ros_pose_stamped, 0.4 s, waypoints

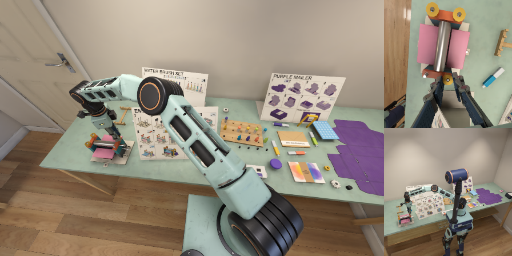R 366 576 136, 0 0 -100, 91 41 0, 23. Base. Head 6 53. Camera -7 142 756, 60 6 -80, 11 -99 0
pose: {position: {x: 0.3657, y: 0.5755, z: 0.1360}, orientation: {x: -0.542, y: -0.840, z: -0.001, w: 0.001}}
gripper: {position: 0.0232}
base: {forward: 0.0000, left: 0.0000, turn_left: 0.000}
head: {pan: 0.106, tilt: 0.926}

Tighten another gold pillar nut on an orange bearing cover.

pose: {position: {x: 0.3667, y: 0.5766, z: 0.1365}, orientation: {x: -0.866, y: -0.500, z: -0.002, w: 0.002}}
gripper: {position: 0.0131}
base: {forward: 0.0000, left: 0.0002, turn_left: 0.000}
